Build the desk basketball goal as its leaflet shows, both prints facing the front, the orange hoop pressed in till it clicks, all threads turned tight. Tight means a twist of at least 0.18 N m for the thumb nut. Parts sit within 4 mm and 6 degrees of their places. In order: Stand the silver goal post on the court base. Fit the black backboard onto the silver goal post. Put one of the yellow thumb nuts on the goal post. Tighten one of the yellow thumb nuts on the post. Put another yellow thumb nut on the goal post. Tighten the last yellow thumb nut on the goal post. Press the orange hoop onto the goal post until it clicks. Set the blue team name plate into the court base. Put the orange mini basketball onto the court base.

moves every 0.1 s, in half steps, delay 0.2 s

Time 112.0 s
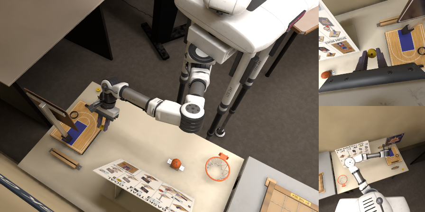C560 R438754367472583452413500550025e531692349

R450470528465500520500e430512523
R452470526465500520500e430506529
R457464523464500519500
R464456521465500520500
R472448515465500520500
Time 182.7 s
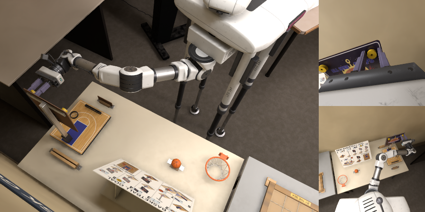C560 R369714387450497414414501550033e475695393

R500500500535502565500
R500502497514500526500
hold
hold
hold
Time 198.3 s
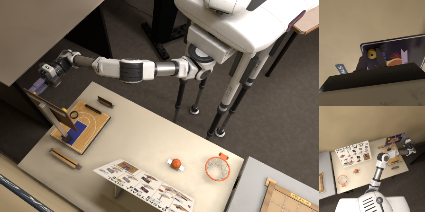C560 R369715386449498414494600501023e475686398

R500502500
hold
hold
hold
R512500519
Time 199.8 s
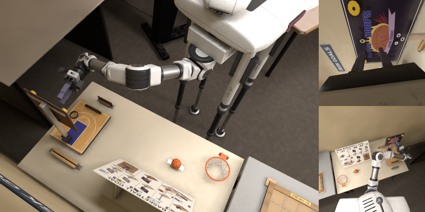C560 R399725382464503407482598510040e483683386

R595538441509476514500e540486466
R595538441509476514500e540476474
R595538441509476514500e540480474
R594540439509476517500e541488470
R595540441509476517500e544494467
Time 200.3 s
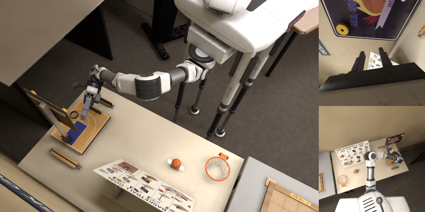C560 R423735367482510402468594515040e493682375

R595540441508476515500e547498464
R595538443508476515500e548502462
R595538446508472518500e549506461
R595538449509470519500e549508464
R591536453508470521500e548508468
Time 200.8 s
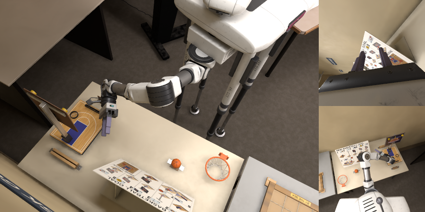C560 R448745351501517401452587514040e505680366

R586532459505468521500e544508473
R581530468505468521500e541510476
R575528474504468522497e540510477
R572526474504468522500e543512477
R572526474502466521500e546512477
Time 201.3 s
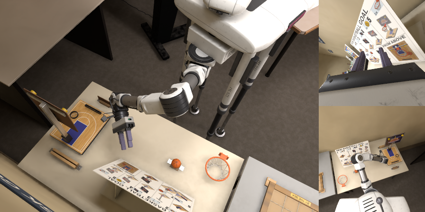C560 R472754340523525406434575504040e518682358

R571526476502466521494
R571526476500468521489
R570526477498468520500
R571526478498468520497
R571524478497466521500
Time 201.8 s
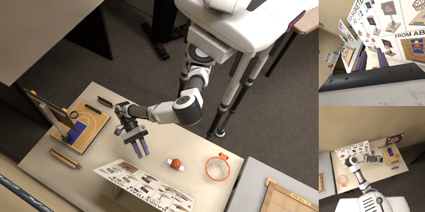C560 R491761333544534417422560483029e530685352

R570522480497466521500
R570518483495466520500
R571518484495468520500
R572516487494468519500
R570514488494466519497
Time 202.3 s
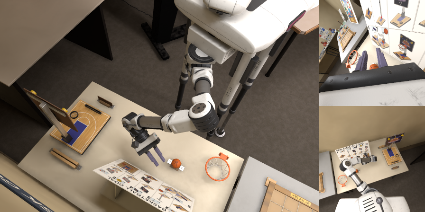C560 R510767328560542431421544458026e545689348

R572512490492466517500
R572512490492466517500
R570512491492466517500
R569512493491466516500
R569512493489466515500
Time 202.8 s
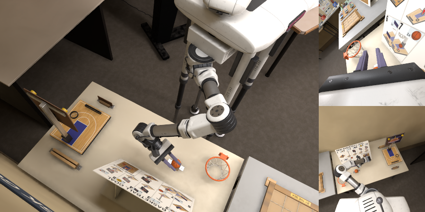C560 R528771325570549449431528433023e561691348

R569512493489466515500
R569512493489466515500
R568510491489466515500
R562510492491468513500
R555510493492472512500
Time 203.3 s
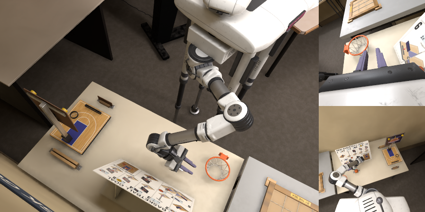C560 R547774323576556467453512413023e577692351

R544508494492478509500
R532504497495484506500
R518502498497490503500
R507502498499496501500
hold
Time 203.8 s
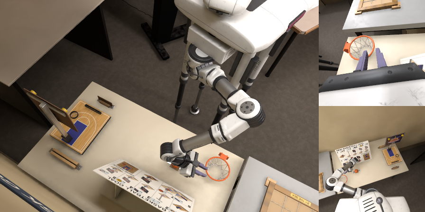C560 R560776322577561480474502404023e588692355

hold
hold
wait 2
R511504497
R527512492
R546522482
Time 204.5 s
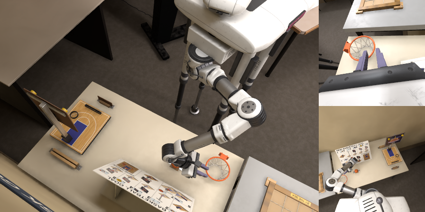C560 R561776322577561481475501403023e589693356

R558530478499500499500
R557532479
R549530482
R532532489
R517534494
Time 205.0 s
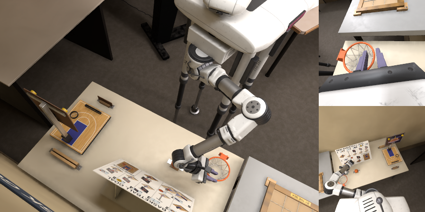C560 R573783317577561481476501403023e595694358

R504532496
R500528500
R499516501
R500506500
hold
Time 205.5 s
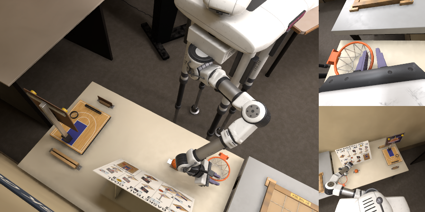C560 R577791316577561481475501403023e596699357

hold
hold
R500500500499500499477
hold
hold
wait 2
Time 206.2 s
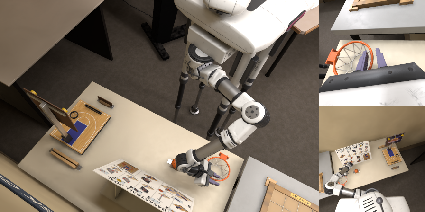C560 R577791316577560481475500403023e596700357

hold
hold
hold
R500474500
R496448502503502500500
R472428507503510500500
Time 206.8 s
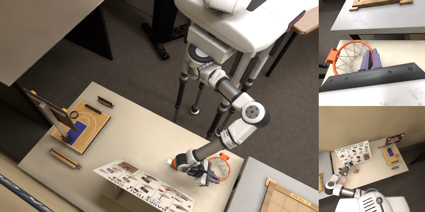C560 R577791316577560481475500403007e596700357

R445426515501520501500
R420438522500532500500
R405454527501538499500
R398464529501540499500
R396464527500540500500
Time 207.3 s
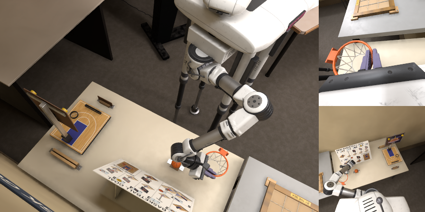C560 R567775319574561471462501407007e594688360

R398464529500540500500
R397464530500540500500e461498483
R397464530500540500500e469514480
R397466530500540500500e460506482
R397464530500540500500
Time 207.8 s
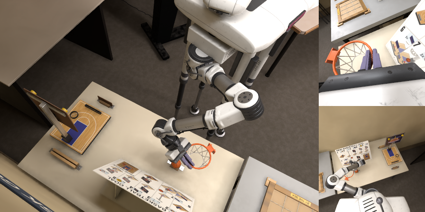C560 R539765326558561446431502427008e582683357

R395464532500540500500
R395466534500540500500
R397470539500540500500
R400474547500542500500
R403478555500542500500
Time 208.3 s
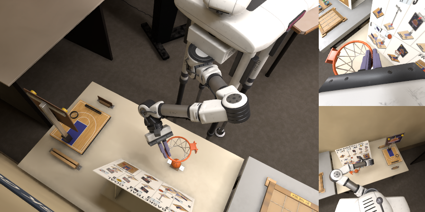C560 R512756334535561429410502457007e569681353

R408482562501540499500
R410486566501540499500e444526484
R413490572501540501500e443534483
R414492573501540501500
R414490576500540500500
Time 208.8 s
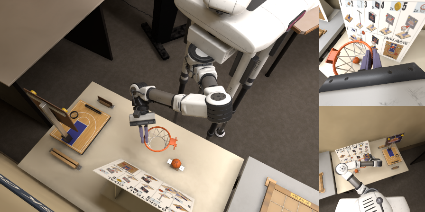C560 R487750349508561421400503492007e553680352

R413490577500542500500
R413492577500542500500
R414492576500540500500
R414490579500540500500
R414490579500542500500e441520508
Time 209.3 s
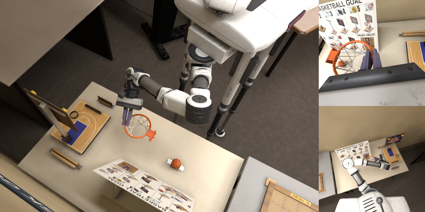C560 R464748369479561424404503529007e536682352

R418492574501542501500e449540499
R427492568501540501500
R435494560500540500500
R443494554500542500500e487524496
R452496543500542500500e501548482
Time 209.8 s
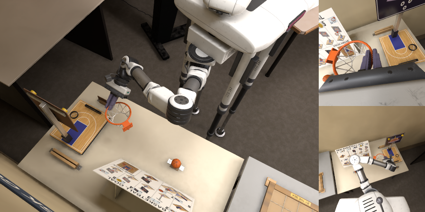C560 R442746389453561437421502561007e520687355

R462496533501540501500
R467498527501540501500
R470498530500542500500
R472498528500542500500
R471498525500540500500
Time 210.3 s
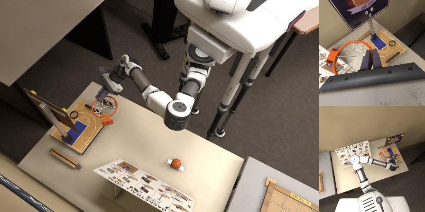C560 R430745400433561458449502586007e521694352

R473498527500540500500e528508487
R474498528500540500500
R474498528500542500500
R474498528500542500500
R476498527500538500500e513502495
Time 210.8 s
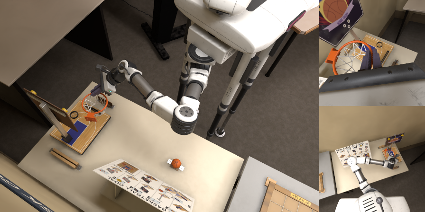C560 R423744408423562485483503599007e527697349

R480500525500534500500e507496498
R484500521500528500500
R489498515500520500500
R493498507500512500500
hold
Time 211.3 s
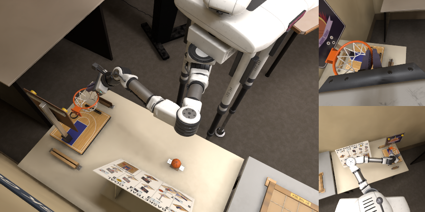C560 R417744415422562510516503599007e529698348

hold
R501500501
hold
hold
hold
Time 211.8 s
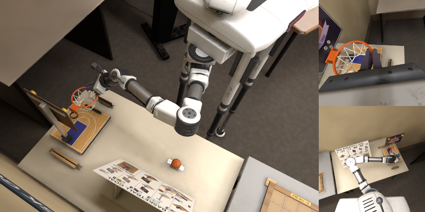C560 R416744416423562515521503598007e530698348

R484504496501500501500
R466508493504498501500
R446512491504498501500
R437512489504498501500
R446510491e464510510
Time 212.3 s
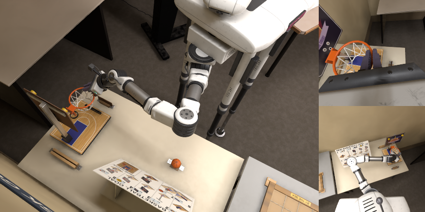C560 R412745415422561515520501598007e527699348

R463506493501498501500e476504508
R480502495501498501500
hold
hold
hold
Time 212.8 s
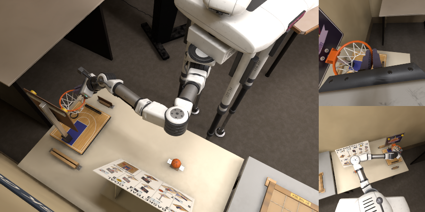C560 R401747413422560516519499598007e519702350

R500500500
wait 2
R497498494
R494496489
R494496486499500499500
R494498486
R494498489
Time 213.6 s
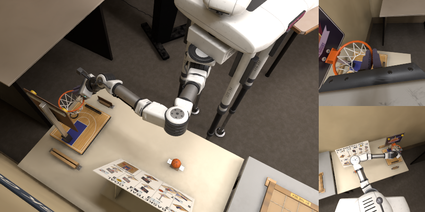C560 R400747412422560516519499598007e520702350

R494500492
R494500492
R495500490
R495498493
R498500496
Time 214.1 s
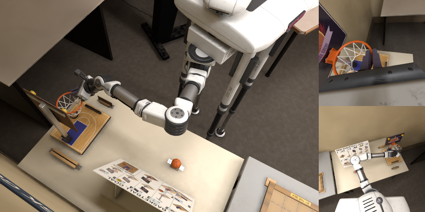C560 R399747409422561515519500598007e520702350

hold
R500500500
hold
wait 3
R498500496
R497500494
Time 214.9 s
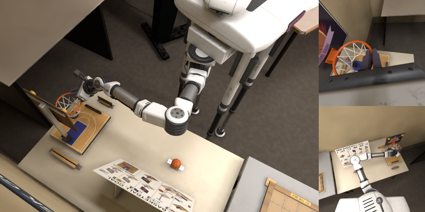C560 R398746408422561515519500598007e520702350

R495500493
R495500493
R495500493
R495500490
R494502489
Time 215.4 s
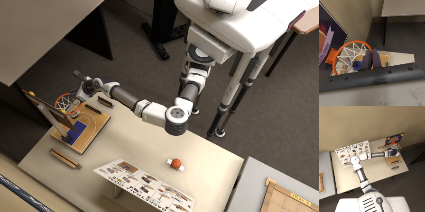C560 R398746408422561515519500598007e520702350

R500502500500500500500
R501502499
hold
hold
hold
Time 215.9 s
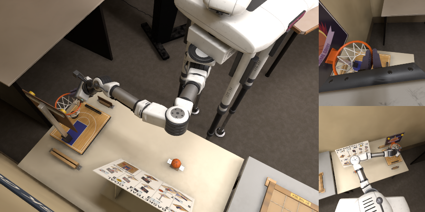C560 R398746407422561516519499598007e520702350

hold
R501504501499500501500
R504504504
R503502506
R502500504500500500513
hold
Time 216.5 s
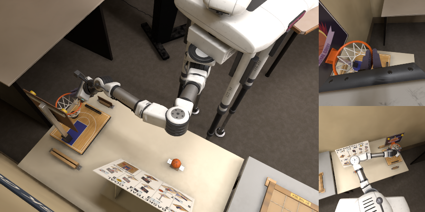C560 R399746408422560515519500598007e520702350

hold
hold
hold
hold
hold
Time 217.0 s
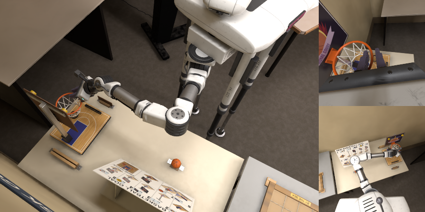C560 R399746408422560515519500598020e520702350

hold
R500480500
R501460501
R505450507500494500500
R511450515501486499500
R518462525500476500500
R525474531500466500500
